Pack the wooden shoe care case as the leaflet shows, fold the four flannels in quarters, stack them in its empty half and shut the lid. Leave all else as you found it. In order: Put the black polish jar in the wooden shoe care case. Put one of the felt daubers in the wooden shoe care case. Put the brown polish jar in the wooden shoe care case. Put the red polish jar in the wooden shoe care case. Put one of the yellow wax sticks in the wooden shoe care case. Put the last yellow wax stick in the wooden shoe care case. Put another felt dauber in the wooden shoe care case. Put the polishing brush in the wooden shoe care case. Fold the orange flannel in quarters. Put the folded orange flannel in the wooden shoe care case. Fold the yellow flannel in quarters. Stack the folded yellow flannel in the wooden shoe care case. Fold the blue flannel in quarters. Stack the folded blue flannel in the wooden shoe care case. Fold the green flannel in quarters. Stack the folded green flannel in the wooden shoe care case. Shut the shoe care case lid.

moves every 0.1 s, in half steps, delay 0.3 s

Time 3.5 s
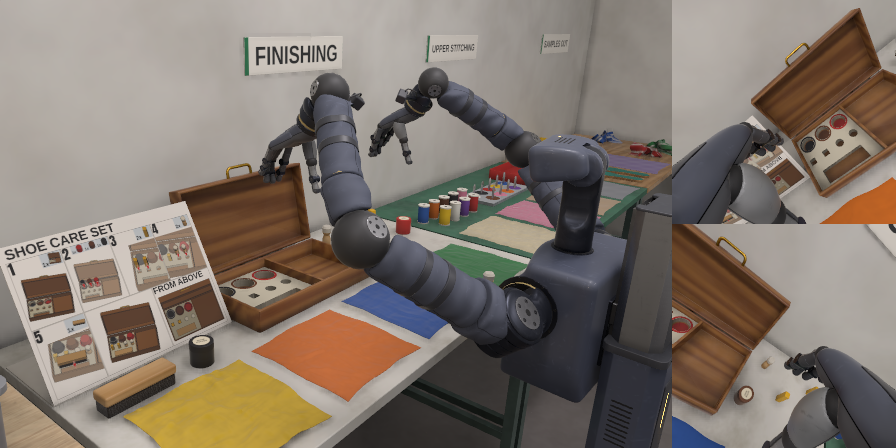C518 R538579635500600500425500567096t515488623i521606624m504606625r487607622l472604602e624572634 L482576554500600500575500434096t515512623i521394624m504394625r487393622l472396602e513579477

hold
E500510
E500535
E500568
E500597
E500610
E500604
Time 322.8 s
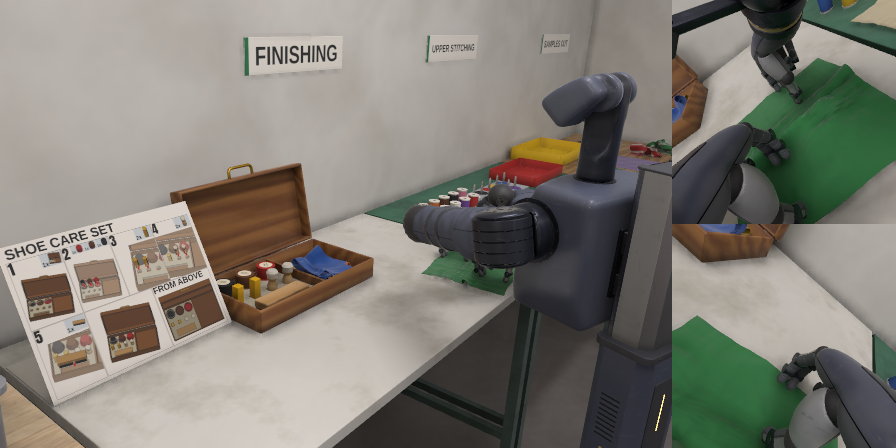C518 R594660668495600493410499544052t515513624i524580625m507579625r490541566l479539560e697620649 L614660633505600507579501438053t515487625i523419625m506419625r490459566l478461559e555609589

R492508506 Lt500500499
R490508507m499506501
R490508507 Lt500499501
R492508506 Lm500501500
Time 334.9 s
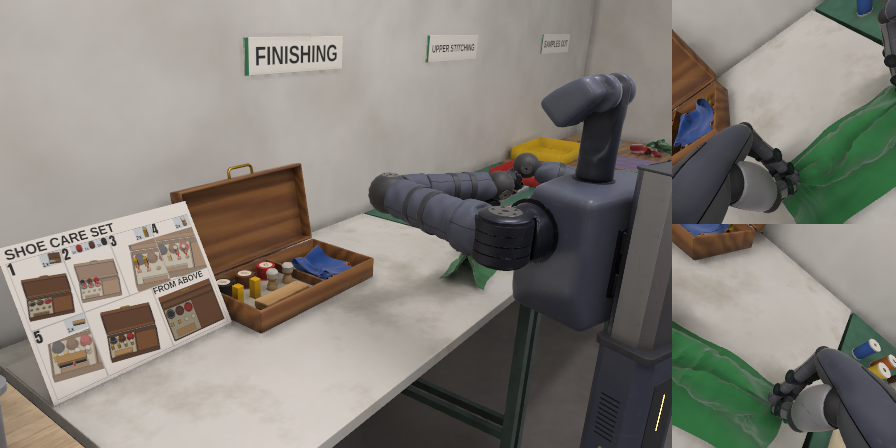C518 R616641673504599485413511548000t516541625i525549625m507550625r490543556l478542550e711608647 L593640631515599502580489442000t515461624i524453625m506451624r490457556l478458551e533588581

R508468497495500493500 L508470497497500494500e500474497
R507470495497500494500 L508472497497500494500e503466497
R507476495497500494500 L507474495497500494500e501468496
R506482497 L504482496
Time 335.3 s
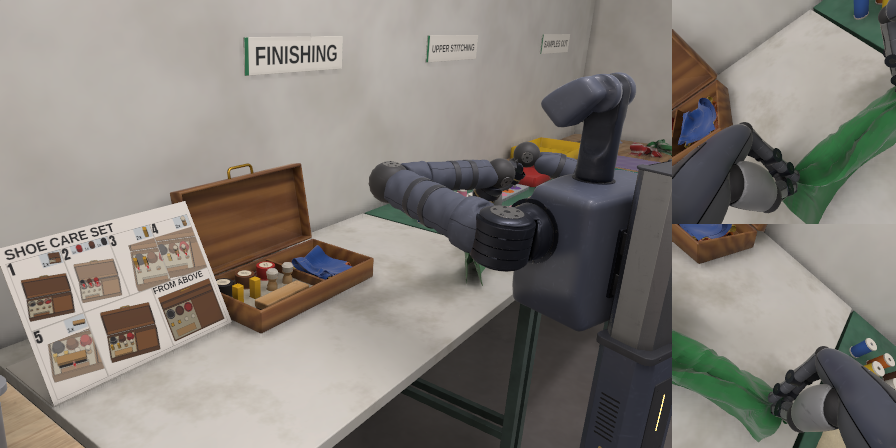C518 R618634672509598482414517548000t516541625i525549625m507550625r490543556l478542550e709605649 L595634630519598499580484442000t515461624i524453625m506451624r490457556l478458551e533582580

R501488499497500497500 L501486499497500497500
R501494499499500499500 L501494499
R500496500
hold
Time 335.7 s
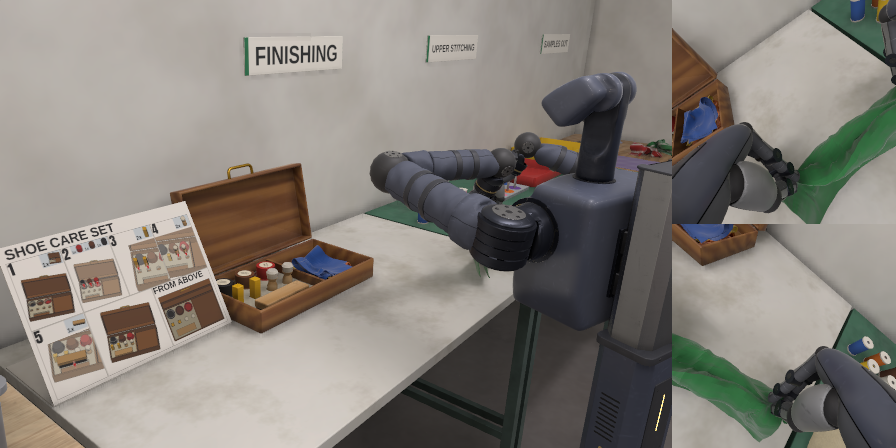C518 R620629671512597480414520547000t516542625i525549625m507550625r490543556l478542550e708602650 L596628629522597497579480442000t515461624i524453625m506451624r490457556l478458551e534576580

hold
hold
hold
L500500500
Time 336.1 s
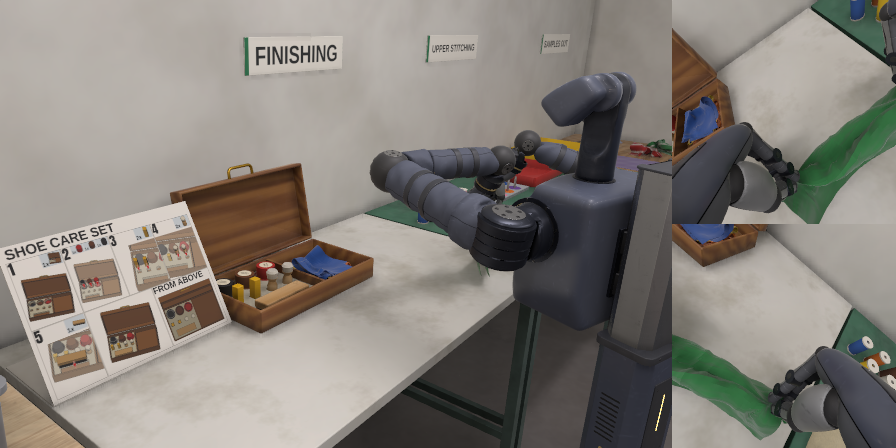C518 R620628671513597480415521547000t516542625i525549625m507550625r490543556l478542550e707602650 L596627629523597496579479443000t515461624i524453625m506451624r490457556l478458551e534576580

hold
hold
hold
hold
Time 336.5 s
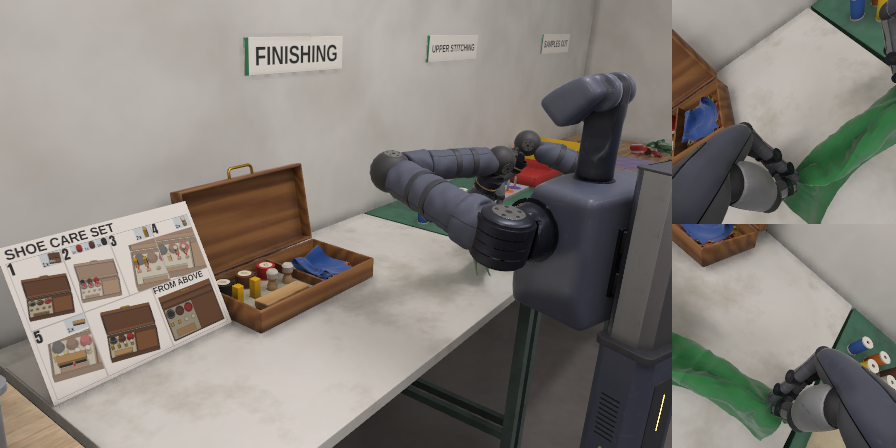C518 R620628671513597480415521547000t516542625i525549625m507550625r490543556l478542550e707602650 L596628629523597496579479443000t515461624i524453625m506451624r490457556l478458551e534576580

hold
R497506503 L496506502
R493512507 L490512502501500499500
R488520510 L483518504
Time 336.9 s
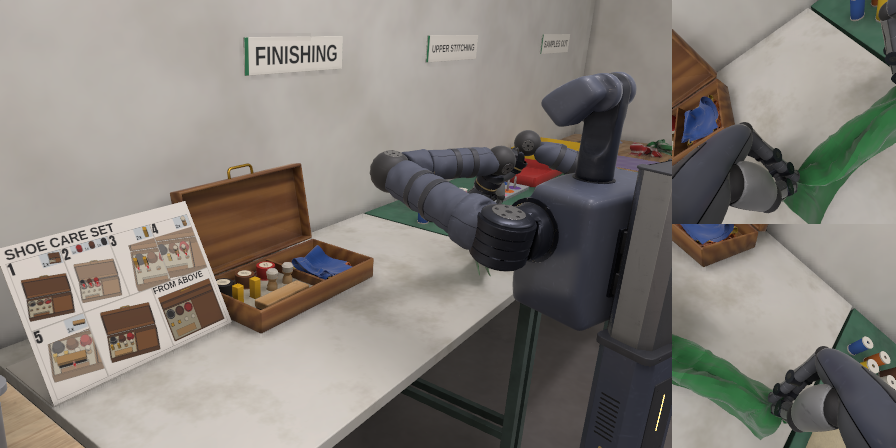C518 R620628671513597480415521547000t516542625i525549625m507550625r490543556l478542550e707602650 L596628629523597496579479443000t515461624i524453625m506451624r490457556l478458551e534576580

R484524512500500497500 L479522505500500497500
R479524514 L476524508498500496500
R478522515500500497500 L476524511
R478520515498500496500 L475522512499500499500
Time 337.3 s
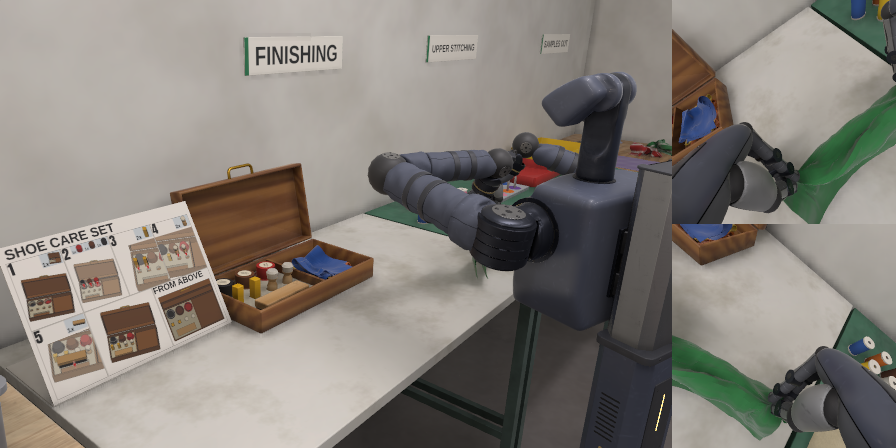C518 R619630672513597480414521547000t516542625i525549625m507550625r490543556l478542550e706603650 L595630630523597497579479442000t515461624i524453625m506451624r490457556l478458551e532577579

R477520514 L477520514500500497500
R475520512499500499500 L477520514498500496500
R475520512499500499500 L477520514
R477522514499500499500 L477522514499500499500
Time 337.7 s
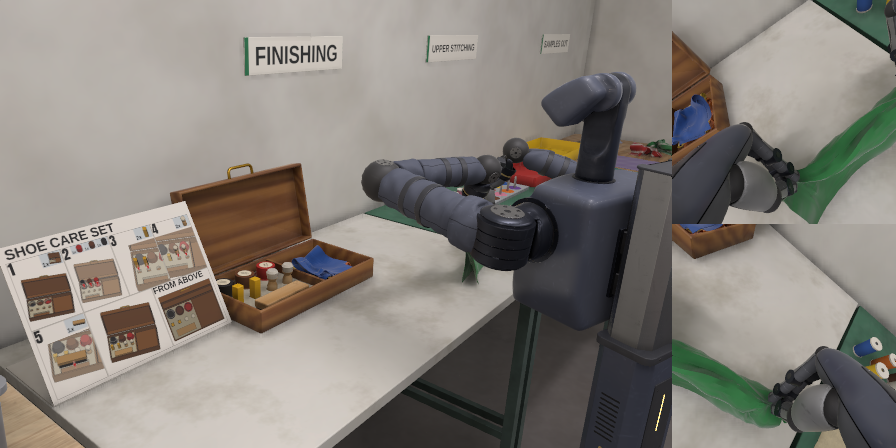C518 R614635675515596479415524547000t516542625i525549625m507550625r490543556l478542550e701605652 L590635632526597496578477443000t515461624i524453625m506451624r490457556l478458551e529581577

R479522514500500497500 L478522512499500499500
R478524512500500497500 L478522512498500496500
R476522511498500496500 L478524512
R478522512 L477524514498500496500e491508492
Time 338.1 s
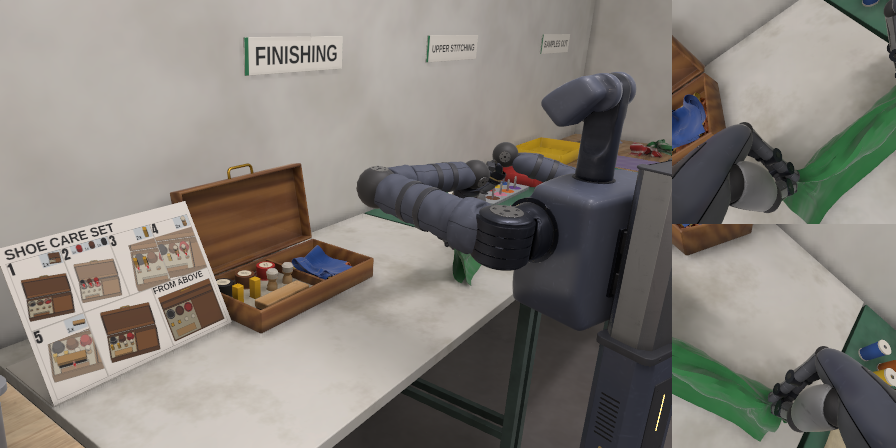C518 R609639678517596477415526547000t516542625i525549625m507550625r490543556l478542550e695607653 L585639635527596494578474443000t515461624i524453625m506451624r490457556l478458551e526584575

R478522512499500499500 L478524512
R479524514499500499500 L478522512500500497500
R479524511498500496500 L478524512497500497500
R479524511 L478524512
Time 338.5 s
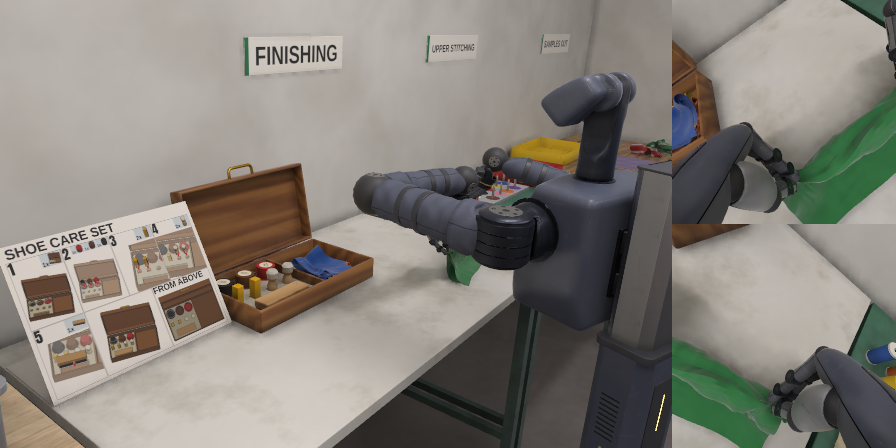C518 R604644681519595476416528546000t516542625i525549625m507550625r490543556l478542550e689608654 L580644638530595493577471443000t515461624i524453625m506451624r490457556l478458551e524587573

R478524512499500499500 L479524511500500497500
R481526512499500499500 L481524512500500497500
R481524512498500496500 L479526511498500496500
R479524511 L479526511
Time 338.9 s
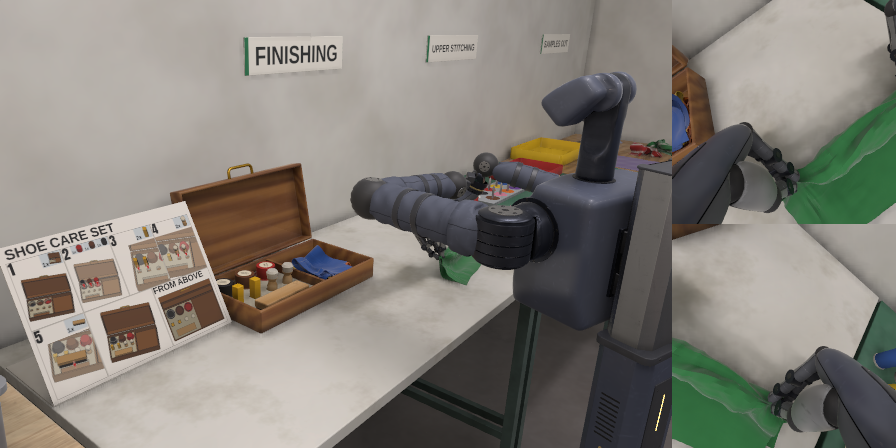C518 R600649683521594475417531546000t516542625i525549625m507550625r490543556l478542550e683610655 L575649640532594491576469443000t515461624i524453625m506451624r490457556l478458551e523590572

R478524512499500499500e472498501 L478524512499500499500
R481522509e480478507 L482520511
R482516508e484458512 L486518509
R488512508e489450512 L486512506
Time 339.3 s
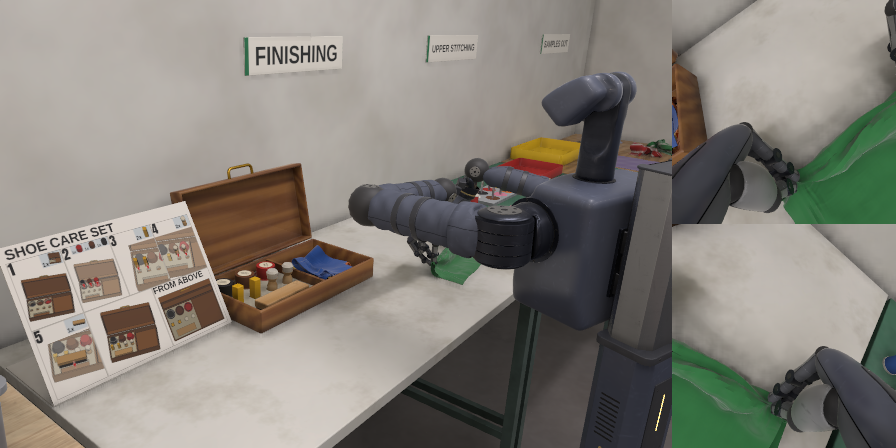C518 R596655686523594474417533545000t516542625i525549625m507550625r490543556l478542550e676611655 L571655643534594491576467444000t515461624i524453625m506451624r490457556l478458551e522594571

R492508506e492454509 L490508505
Re499470504 L494504503
hold
hold
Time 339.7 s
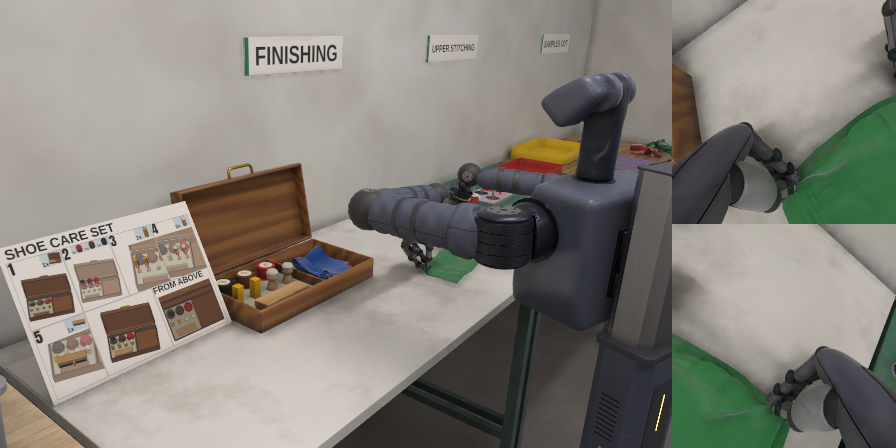C518 R592659688524593473417534545000t516542625i525549625m507550625r490543556l478542550e673604657 L568659645534593490575466444000t515461624i524453625m506451624r490457556l478458551e522596571

hold
hold
R500496500500502500500 L500496500
R501490501501506501500 L500490500501500501500
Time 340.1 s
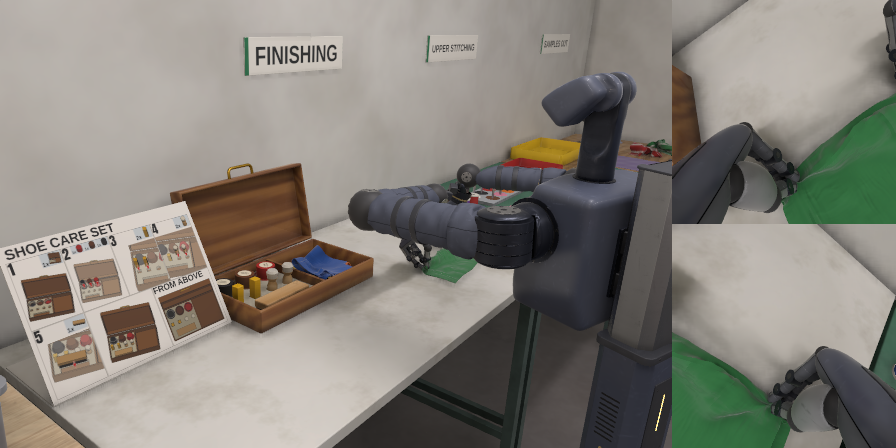C518 R591659688523594473417533545000t516542625i525549625m507550625r490543556l478542550e672600657 L567659645534593490576467444000t515461624i524453625m506451624r490457556l478458551e522596571

R500482500501508501500 L500482500
R500478500503510503500 L500474500502498504500
R499476499503510503500 L500472500502498504500
R500476500503510503500 L500474500502500504500
R500476500503512503500 L500474500502500504500
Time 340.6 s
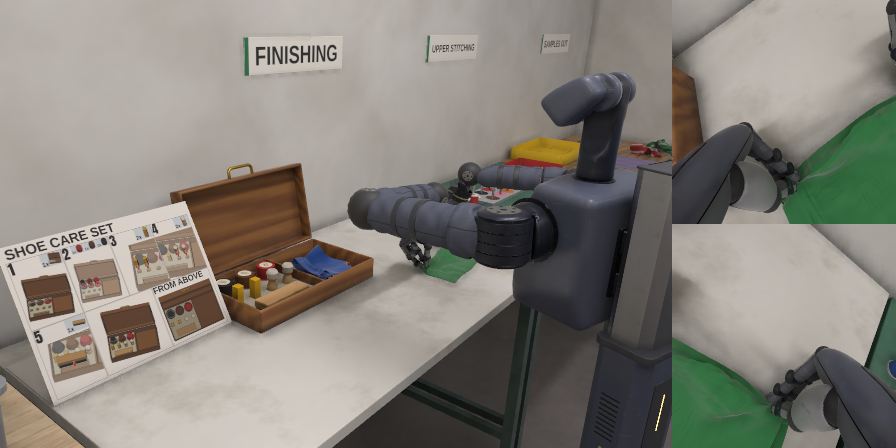C518 R591657688522594473419533548000t516542625i525549625m507550625r490543556l478542550e674599657 L567657645534594491576467444000t515461624i524453625m506451624r490457556l478458551e522595571

R500476500503512503500 L497474500503500506500
R497478500503512503500 L496476502503500506500e497478500
R494478503503512503500 L490478505
R492480506503510503500 L486482509501500501500
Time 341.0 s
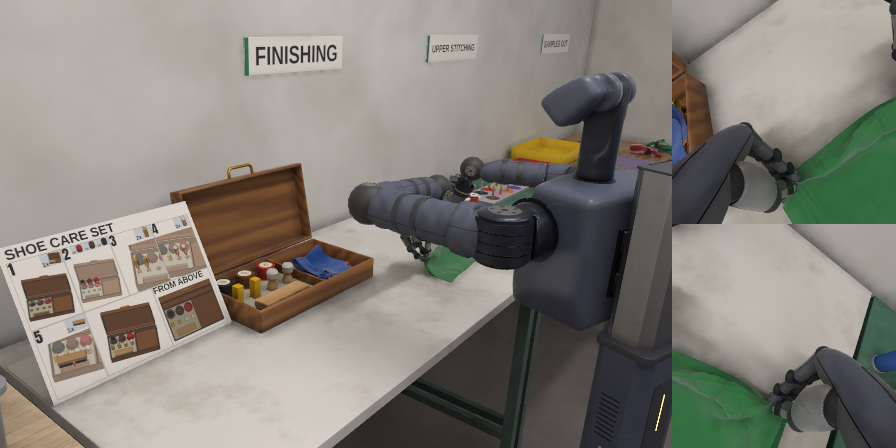C518 R591652689517595474422530555000t516542625i525549625m507550625r490543556l478542550e676597658 L567652646531595492577471444000t515461624i524453625m506451624r490457556l478458551e522592571

R488484508500506503500 L482488511
R482490508 L479492511
R481492509500502500500 L479496511
R479494511 L479498511
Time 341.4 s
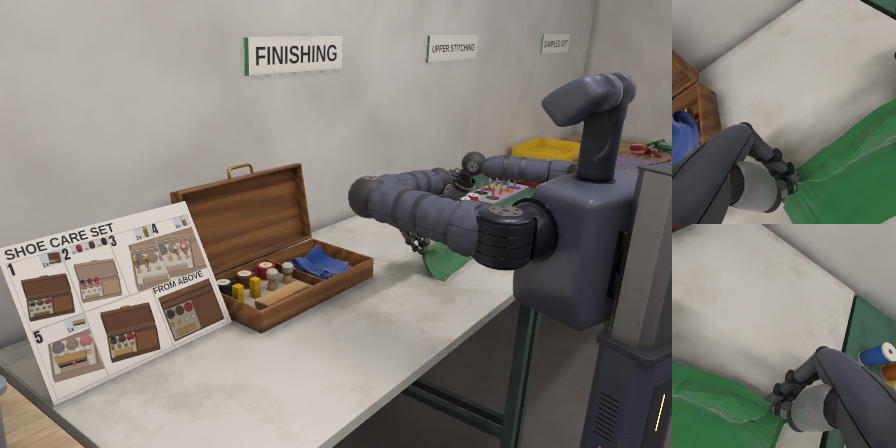C518 R590648689513596475426527562000t516542625i525549625m507550625r490543556l478542550e677595658 L565647647528596494578474443000t515461624i524453625m506451624r490457556l478458551e522588571

R481498512 L478498512
R482498511 L481498512
R485498508 L483498509
R489498506 L489498506
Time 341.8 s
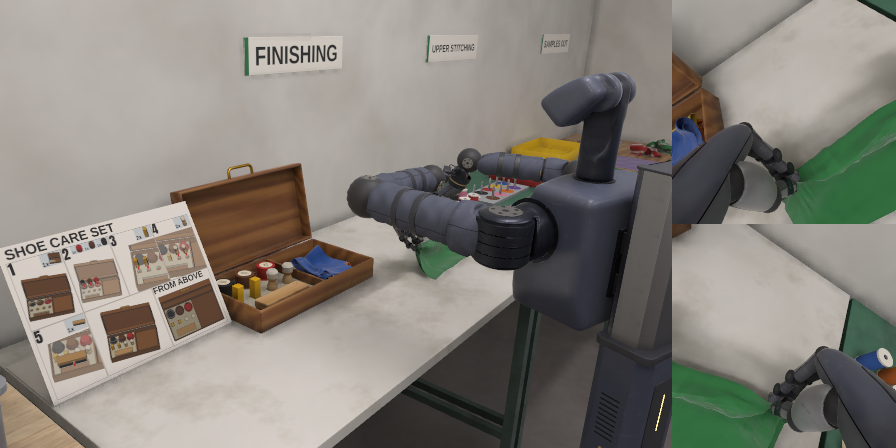C518 R586646691512596474427527563000t516542625i525549625m507550625r490543556l478542550e672594658 L560646649528596494578474443000t515461624i524453625m506451624r490457556l478458551e521588570

R493498505 L492498503
R496498502 L496500502
hold
hold
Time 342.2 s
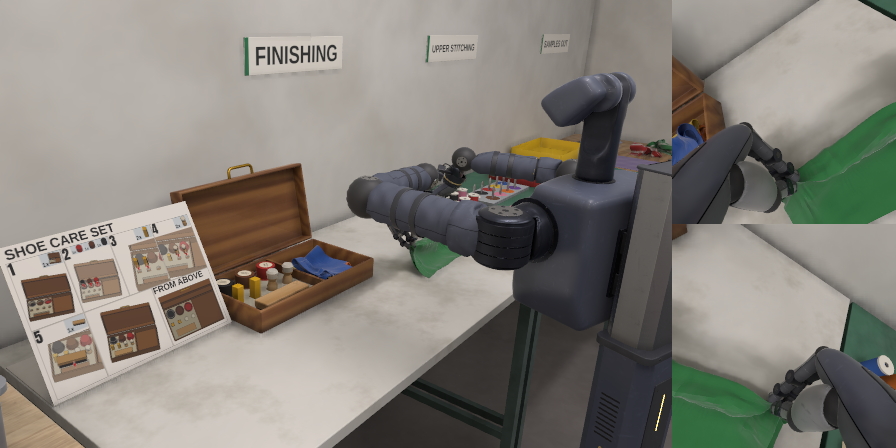C518 R583646693512596474427527563000t516542625i525549625m507550625r490543556l478542550e668594658 L557646651528596494578474443000t515461624i524453625m506451624r490457556l478458551e521588570

R500500500
R500498500501500501500 L500498500
R500494500503498503500 L500494500502500504500
R500488500506498505500 L500486500505500507500
R497480500509498508500 L500480500506502511500
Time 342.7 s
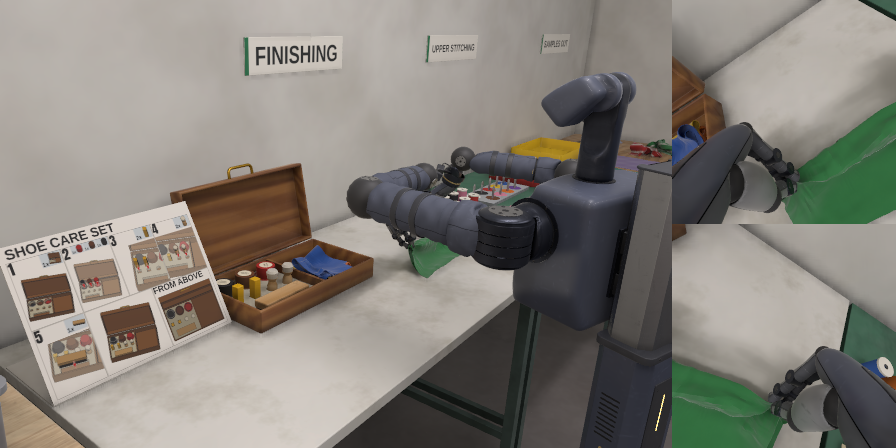C518 R582646694512596474427526563000t516542625i525549625m507550625r490543556l478542550e667594658 L556646651528596494578474443000t515461624i524453625m506451624r490457556l478458551e521588570

R497472500510498512500 L497474500509502514500
R497470500512496514500 L499470501509502517500
R500472500513496512500 L499470501509502517500e503470500
R499472501513496512500 L499470501509502517500e504470501
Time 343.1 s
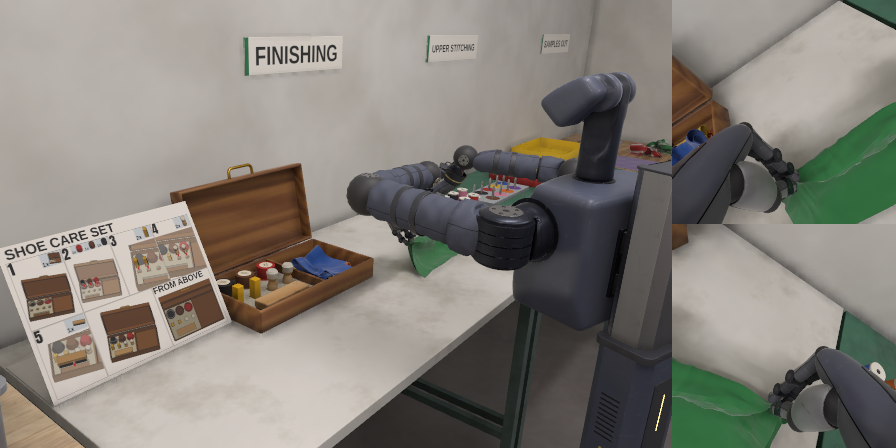C518 R582643694508597479425520563000t516542625i525549625m507550625r490543556l478542550e670594658 L556643652522597497579481442000t515461624i524453625m506451624r490457556l478458551e521587570

R497472500512496514500 L499472501508500515500
R497472500512496514500 L499472501509500514500
R497472500512496514500 L497472500511502515500
R497472500512496514500 L497472500509502517500
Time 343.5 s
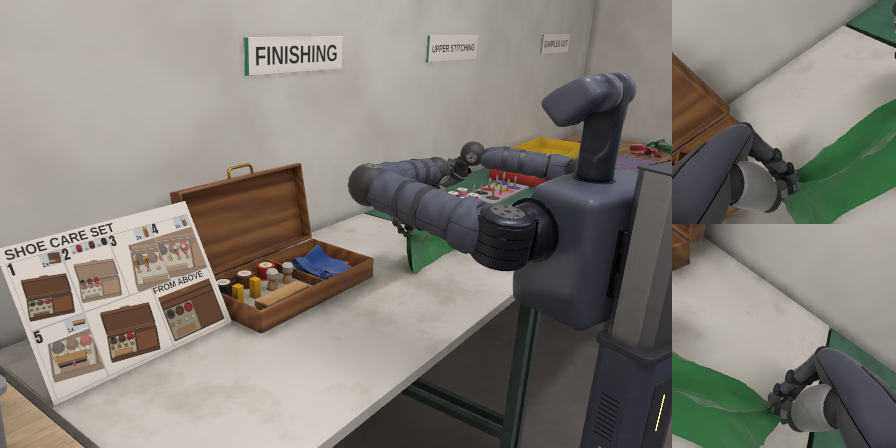C518 R581637695499599489422506562000t516542625i525549625m506550625r490543556l478542550e675593658 L555636652510599504580494440000t515461624i524453625m506451624r490457556l478458551e521581570

R497472500512496514500 L497472500508502515500
R500476500512496511500 L499476501508502515500
R499478499510498509500 L499480501508500512500
R497484500506498508500 L500484500506500508500
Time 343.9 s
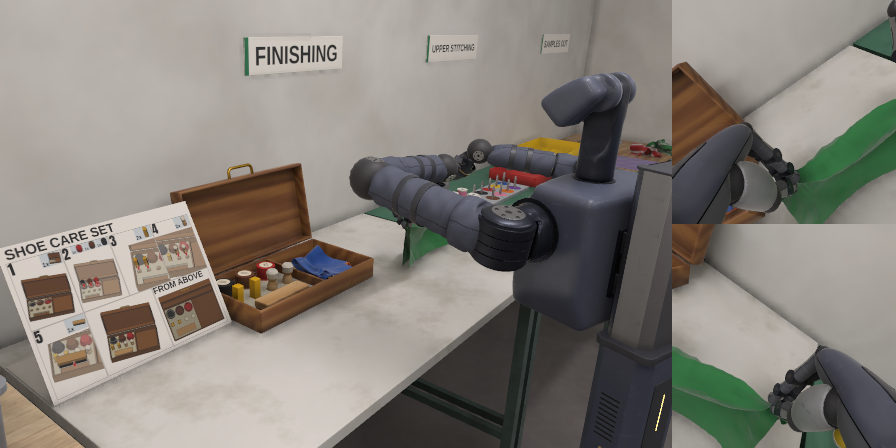C518 R580631695489599498420493560000t516542625i525549625m506550625r490543556l478542550e680592658 L554630653499599511579507439000t515461624i524453624m506451624r490457556l478458551e522578570

R499488501505498507500 L500488500503500506500
L497494500502500504500
R500498500
L500500500
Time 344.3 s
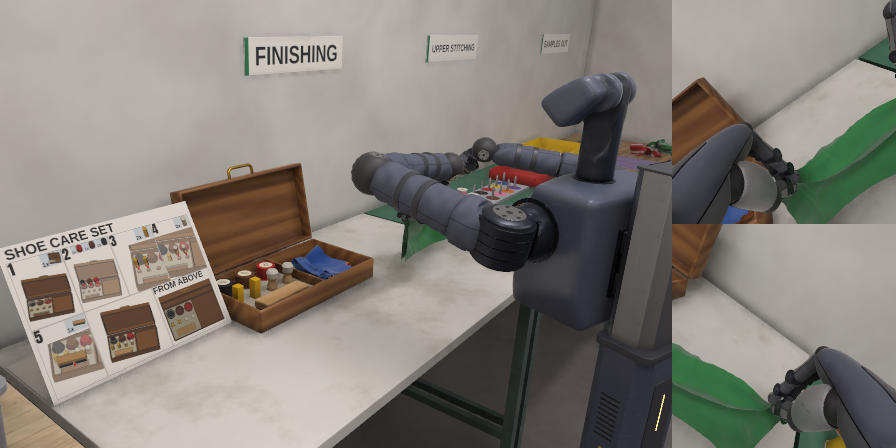C518 R579626695483598504420484558000t516542625i525549625m506550625r490543556l478542550e684592657 L554626653492598516578516439000t515461624i524454624m506451624r490457556l478458551e523575570

hold
hold
hold
hold
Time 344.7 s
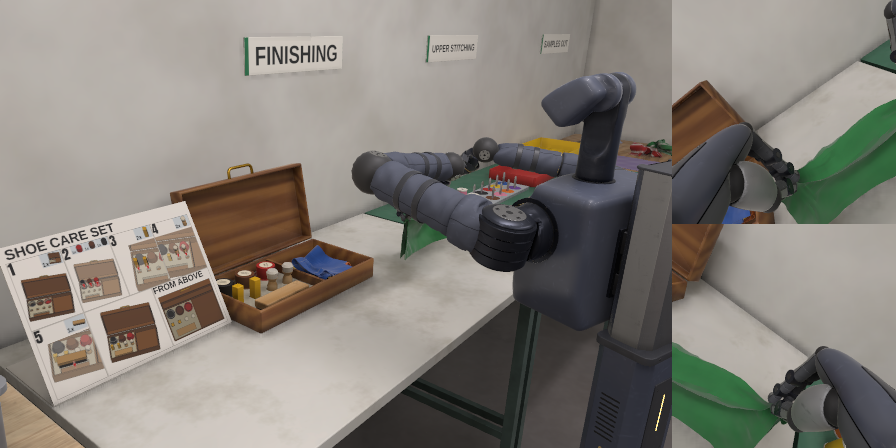C518 R579626695482598504420483557000t516542625i525549625m506550625r490543556l478542550e685592657 L553626653490598516578518440000t515461624i524454624m506451624r490457556l478458551e523574570

hold
hold
hold
hold
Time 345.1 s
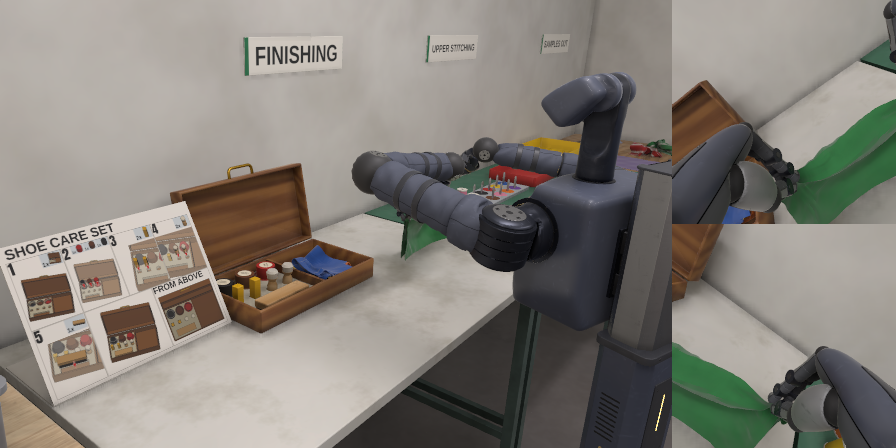C518 R579626695482598504420483557000t516542625i525549625m506550625r490543556l478542550e684592657 L553626653490598516578518440000t515461624i524454624m506451624r490457556l478458551e523574571

hold
hold
hold
R501506499503500503500 L501506499501500501500
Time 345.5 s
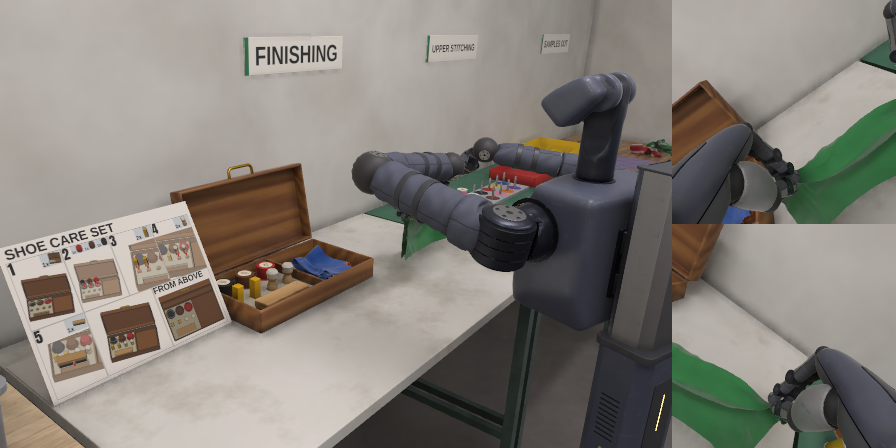C518 R579626695482598504420483557000t516542625i525549625m506550625r490543556l478542550e684592657 L553626653490598516578518440000t515461624i524454624m506451624r490457556l478458551e523574571

R503514497506500505500 L503514497503500506500
R506522497507500507500 L506522497505500510500
R508526497509500508500 L507526495508502512500
R511530494509500511500 L512528492508502512500e507508510
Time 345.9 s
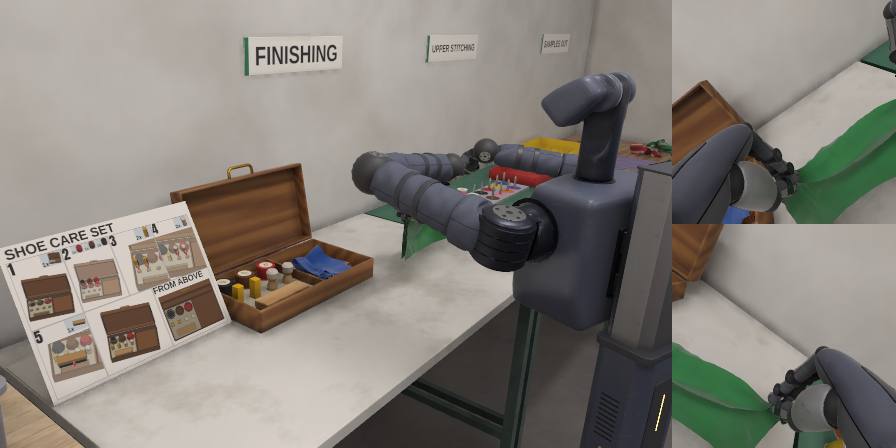C518 R579627695481598506420481557000t516542625i525549625m506550625r490543556l478542550e685593657 L553627653489598517578519440000t515461624i524454624m506451624r490457556l478458551e523575571

R515526489510500512500 L515528489507500510500e509508511
R519520485 L519522488506500508500e513504512
R522516485504500504500 L522516485503500506500e512504511
R525512485 L525510485
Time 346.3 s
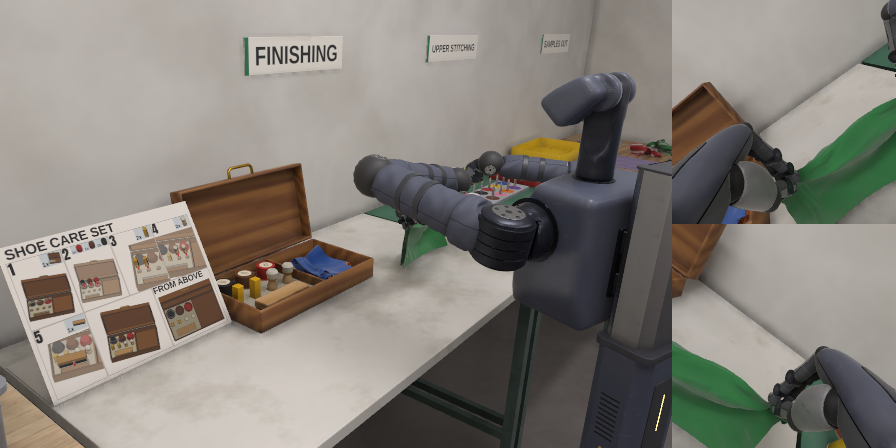C518 R581632695474596512422472556000t516542625i525549625m506550625r490543556l478542550e690596656 L555632652481596522575528440000t515461624i524454624m506451624r490457556l478458551e524577572

R526508483500500503500 L526508483501500501500
R526508483501500501500 L526510483
R525510485501500501500 L526510483500500503500
R525512485 L525510485
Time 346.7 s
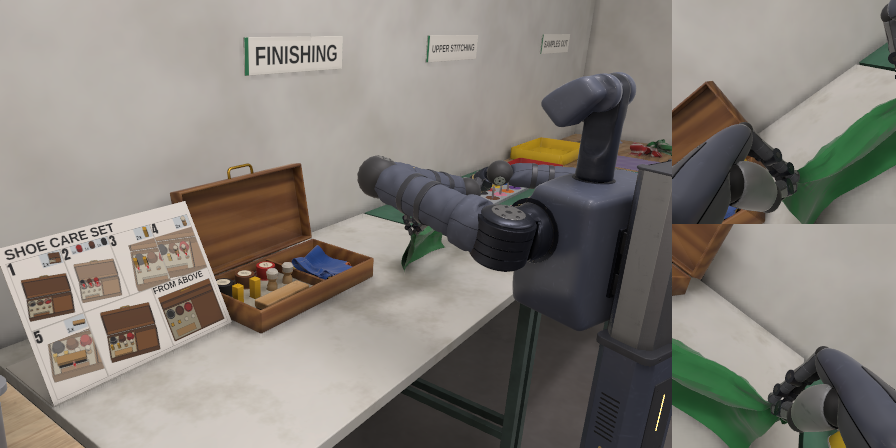C518 R586636691471595515423468555000t516542625i525548625m506550625r490543556l478542550e697599654 L560636649478595524574532441000t515461624i524454624m506451624r490457556l478458551e527578574

R525512485 L523512483
R523512483 L525514485
R522514485 L523514483
R523516486499500499500 L522514485499500499500
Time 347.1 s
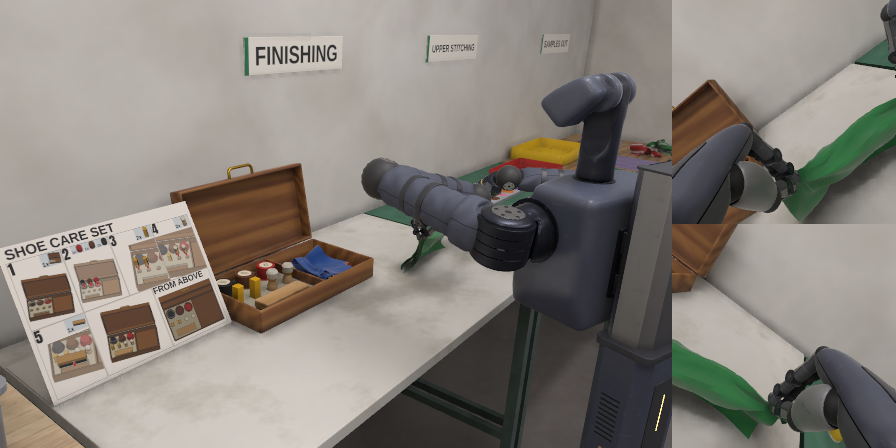C518 R591638688470594516423467555000t516542625i525548625m506550625r490543556l478542550e703600652 L565638646477594524574533441000t515461624i524454624m506451624r490457556l478458551e529579577

R523516486 L521516486
R522516485497500497500 L523518486500500497500e515506511
R522516488e518494492 L523518486500500497500
R521518486 L521516486497500497500
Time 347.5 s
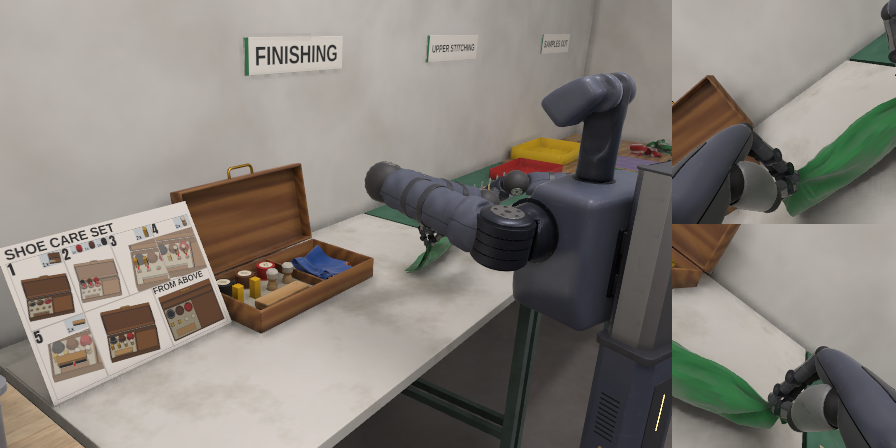C518 R596641685471594515423467555000t516542625i525548625m506550625r490543556l478542550e708601650 L570641643478594524574532441000t515461624i524454624m506451624r490457556l478458551e531582579

R521518486499500499500 L521518486
R521520486 L521518486499500499500
R521518489497500497500 L519518488500500497500
R519520488 L519520488498500496500
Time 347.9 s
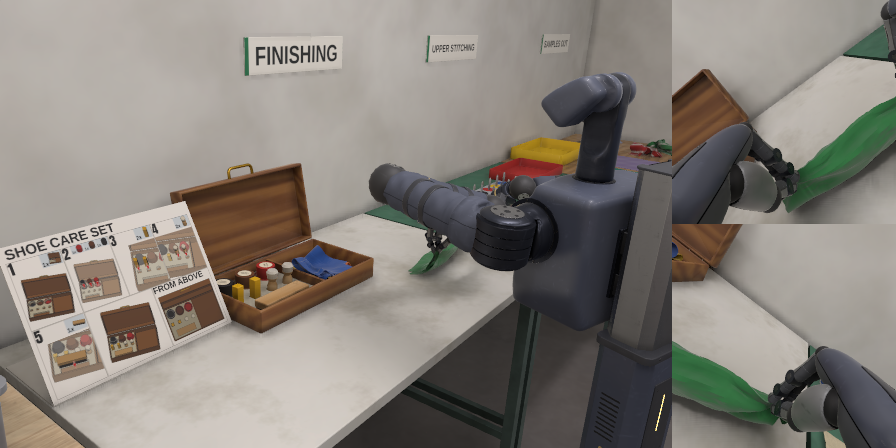C518 R601645682472595514423469555000t516542625i525548625m506550625r490543556l478542550e712601648 L575645640479595523575530441000t515461624i524454624m506451624r490457556l478458551e533583581

R519520488498500496500 L521520486497500497500
R519520488 L521520486497500497500
R519520488497500497500 L519520488
R521520486 L519520488497500497500
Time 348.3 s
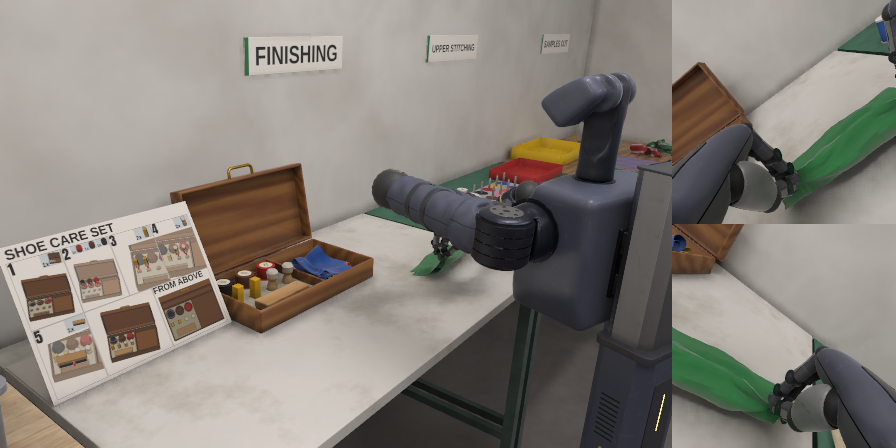C518 R605649679473596512422471556000t516542625i525549625m506550625r490543556l478542550e716601646 L579649637481596522575528440000t515461624i524454624m506451624r490457556l478458551e535587582

R521520486497500497500 L519520488498500496500
R519520488 L519520488
R519520488499500499500 L519520488499500499500
R519518488499500499500 L518518486
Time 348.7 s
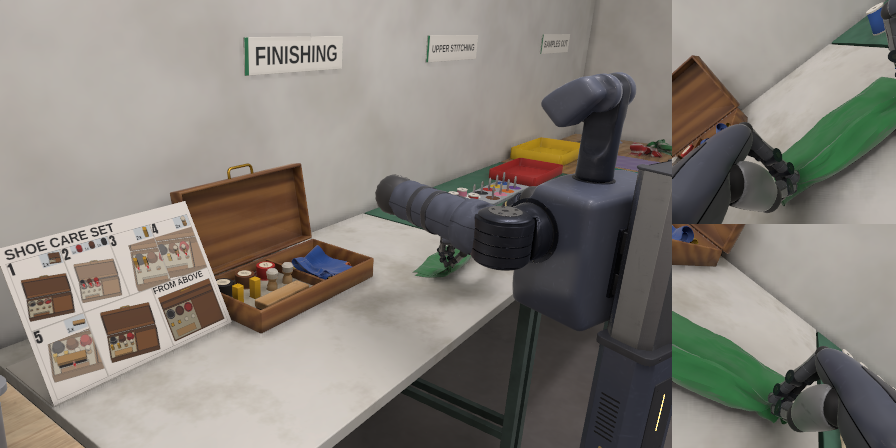C518 R610653677475596511422474556000t516542625i525549625m506550625r490543556l478542550e719601644 L583653634483596520576526440000t515461624i524454624m506451624r490457556l478458551e538591584

R518514489 L516514488499500499500
R512510492499500499500 L512510492e509500505
R507506495 L507508495e507500504
R503504497 L504504498
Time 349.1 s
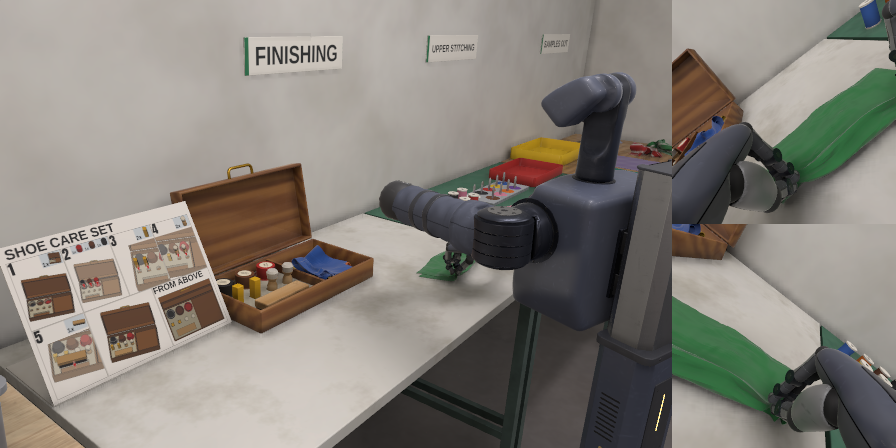C518 R614657674477597510421475556000t516542625i525549625m506550625r490543556l478542550e722602642 L588657632484597520576525440000t515461624i524454624m506451624r490457556l478458551e540594585

hold
R500500500
hold
Rt504538479 Lt505463480i494516492
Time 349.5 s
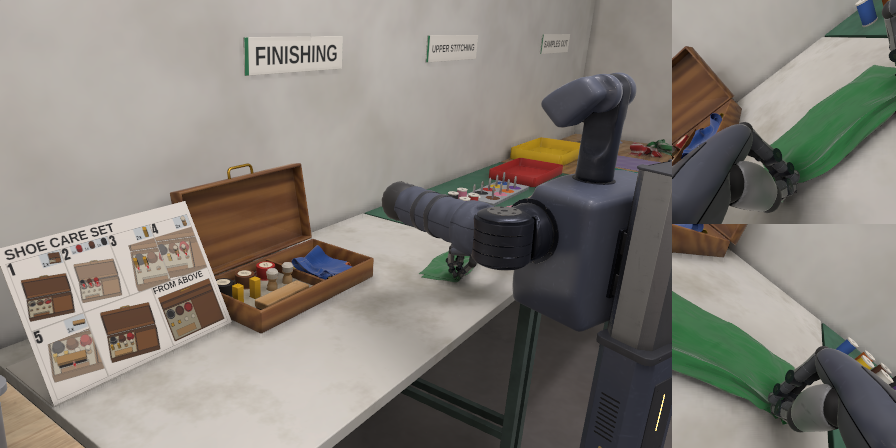C518 R615659673477597509421476557000t516542625i525549625m506550625r490543556l478542550e723602641 L589659631485597520576524440000t515461624i524454624m506451624r490457556l478458551e542595586

Rt502527486i496491495m499490493r500499502l500499501 Lt503473487i497508496m499508494r500501502l500501501
R500498500t500504496i499506499m500505498r500499504l501499503 L499498499t501495496i500491501m500494499r500501503l501502505
R500496500t499487500i499516501m500515500r501497507l501497506 L499496499t500510500i500486501m500484501r500502508l500501506
R500494500t498484500i499515500m498516500r500498508l501498507 L500494500t499515501i500483501m500483502r500502507l501502507
R500494500t498483501i499513500m498513501 L501494499t499516502i499484500m500486502
R501492499t499493501i500505500m499505501r500500502 L501492499t500507501i500492500m500495501r500500502
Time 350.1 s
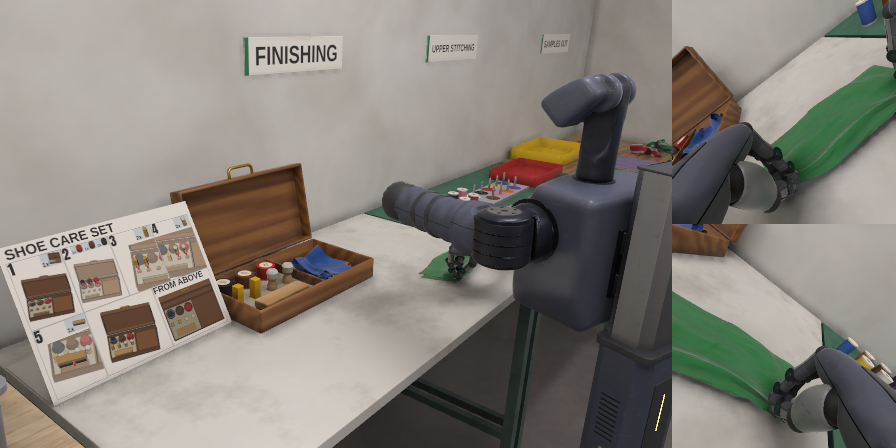C518 R615659673477597509421476557000t517542624i525551625m509552625r490542558l478541552e723601641 L589659631485597520576524440000t516459624i524451625m506449623r490458558l478459552e542595586

R501492499t500499500i500501500m500500501r500500501l500500501 L501492499t500501500i500498500m501500500r500500502l500500501
R500490497m500499500l500500501 L501490499m500502500
R503490497 L501490499
R503490497 L501490499
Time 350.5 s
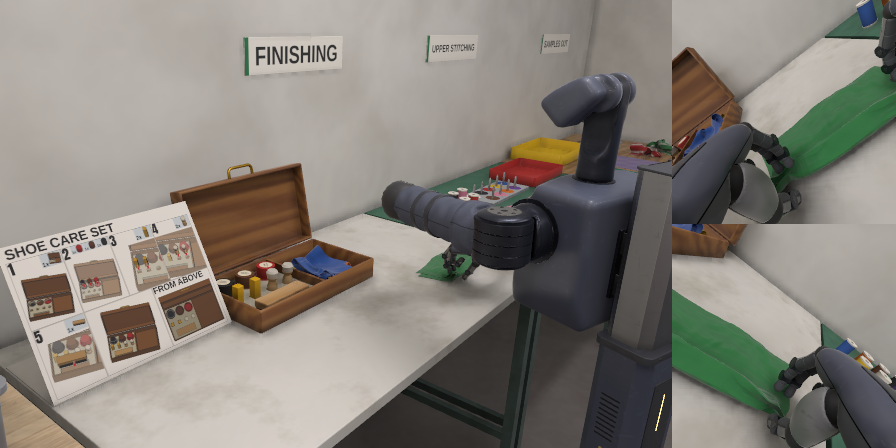C518 R615657673477597509421476557027t514526624i524567625m506568625r490540565l479539558e724601641 L589657631485597520576524440027t515474625i523433625m506432626r490460565l479461559e542595586

R501494499 L501492499
hold
hold
hold
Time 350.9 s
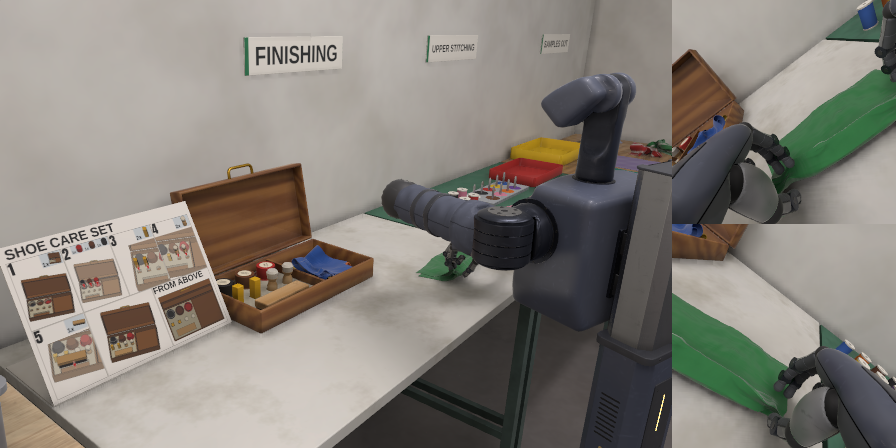C518 R616655673477597509421476557024t515527624i524567625m506567625r490540566l478539559e724600641 L590655630485597520576524440025t515473624i524433626m506433625r490460566l478461560e542594586

R501492501 L501488499t500508500i500492500m500492500
R503484500 L501474499t500510500i500490500m500490500
R503476500 L500464503499506499500
R504470501 L497464506496514499500
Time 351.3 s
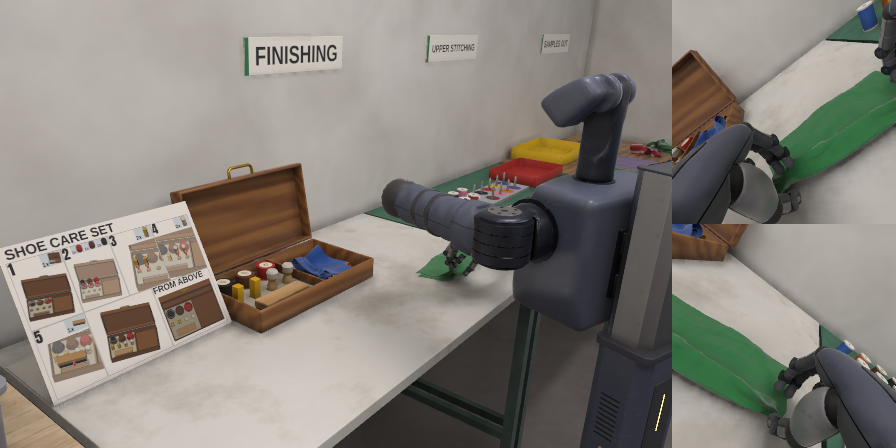C518 R616655673477597509421476557024t515527624i524567625m506567625r490540566l478539559e724600641 L590655630485597520576524440025t515473624i524433626m506433626r490460566l478461560e541593586

R507470504 L495470509494522497500e474464484
R510472509499502499500 L495482512491528498500
R515476516497504497500 L493488513490532496500
R519482520496504496500 L492492515490534496500
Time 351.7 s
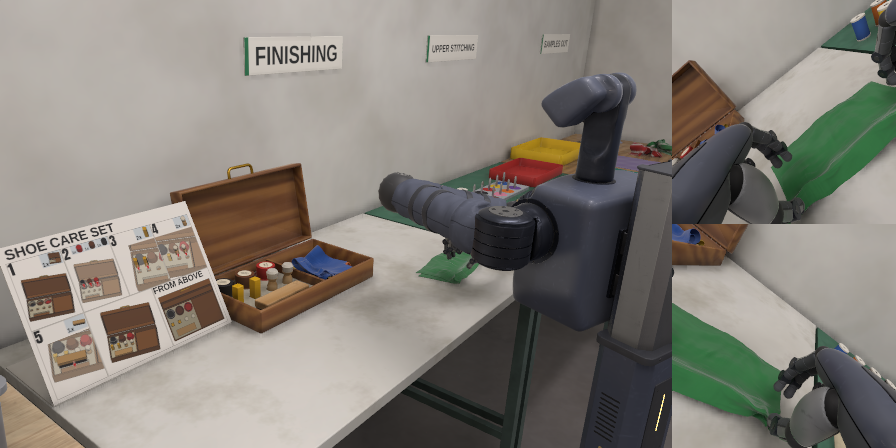C518 R617650673477597509421476557024t515527624i524567625m506567625r490540566l478539559e725598640 L590648631487597519572522434044t515483624i524424626m506424626r490460566l478461560e539590585

R518484522496504496500 L492490517491534498500
R518484522497504497500 L494492516491534498500
R519484523497504497500 L495492517490532496500
R521486522496504496500 L495492520490532496500e475486477
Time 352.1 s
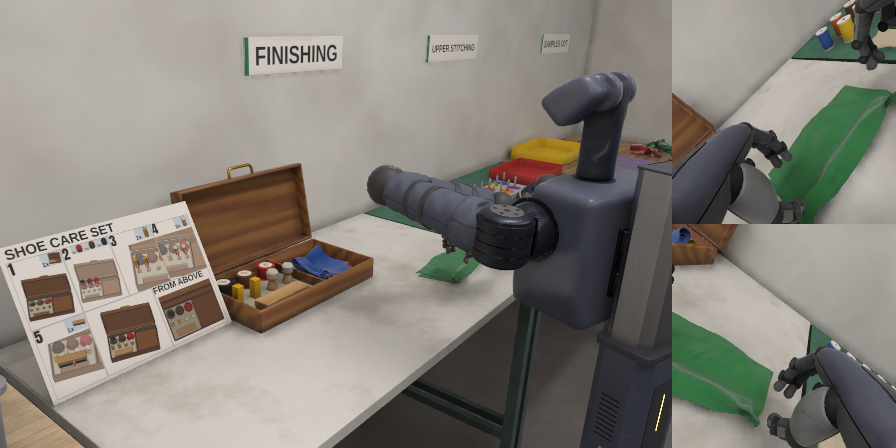C518 R620645677479598507422479559024t515527624i524567625m506567625r490540566l478539559e727596639 L588645634493599514555516418044t515483624i524424626m506423626r490460566l479461560e532584580

R521486522496506496500 L497492521491532498500e478488480
R518484522497506497500 L498496520491532498500e481494482
R519484523497504497500 L500496521494534497500e484498485
R521486522497504497500 L501496523497534500500e487498488
